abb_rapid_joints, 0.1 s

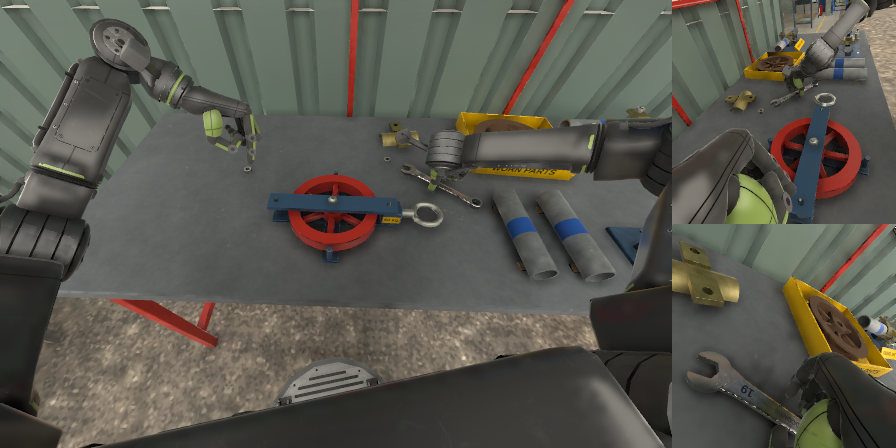R joints 101 54 -122 102 -132 77 -68, 533 -375 7, 7 -8 -99, 62 -78 11, 18, tips 17 24 107, 17 71 108, 6 44 74, -10 40 66, -21 39 60. L joints 74 25 -44 69 101 -96 -15, 510 84 175, -43 -19 -88, -38 92 -1, 0, tips 21 -44 80, 17 -48 124, 6 -44 75, -10 -40 66, -22 -39 60. Torso joints 381. Base. Head -10 53. Camera 96 -14 482, 59 -11 -80, -18 -98 0
T_ROB_R: MoveAbsJ [101.3,54.0,-122.1,102.1,-132.2,77.3,-67.7], vmax, fine, tool0;
T_ROB_R: g_MoveTo 18.2;
T_ROB_R: Set_thumb [16.9,23.9,106.6];
T_ROB_R: Set_index [17.1,70.6,108.1];
T_ROB_R: Set_middle [6.4,43.7,73.7];
T_ROB_R: Set_ring [-9.8,40.2,65.7];
T_ROB_R: Set_little [-21.4,38.7,59.6];
T_ROB_L: MoveAbsJ [73.8,24.5,-44.1,68.5,101.0,-96.3,-14.9], vmax, fine, tool0;
T_ROB_L: g_MoveTo 0.0;
T_ROB_L: Set_thumb [21.0,-43.9,80.4];
T_ROB_L: Set_index [17.4,-47.7,124.1];
T_ROB_L: Set_middle [5.8,-43.6,74.7];
T_ROB_L: Set_ring [-9.8,-40.2,66.4];
T_ROB_L: Set_little [-22.0,-38.6,60.1];
Set_torso [381.4];
Set_base [0.0,0.0,0.0];
Set_head [-10.2,53.1];

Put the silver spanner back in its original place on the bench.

T_ROB_R: MoveAbsJ [100.6,53.9,-122.2,101.9,-132.8,76.8,-67.3], vmax, fine, tool0;
T_ROB_R: g_MoveTo 18.3;
T_ROB_R: Set_thumb [16.8,24.0,106.6];
T_ROB_R: Set_index [17.7,70.7,108.1];
T_ROB_R: Set_middle [6.4,44.3,73.2];
T_ROB_R: Set_ring [-9.9,40.2,65.7];
T_ROB_R: Set_little [-21.2,38.6,59.6];
T_ROB_L: g_MoveTo 0.2;
T_ROB_L: Set_thumb [21.4,-43.7,81.2];
T_ROB_L: Set_index [17.4,-47.9,124.1];
T_ROB_L: Set_middle [5.8,-44.0,74.7];
T_ROB_L: Set_ring [-9.8,-40.2,66.3];
T_ROB_L: Set_little [-22.0,-38.6,60.0];
Set_head [-10.3,53.1];
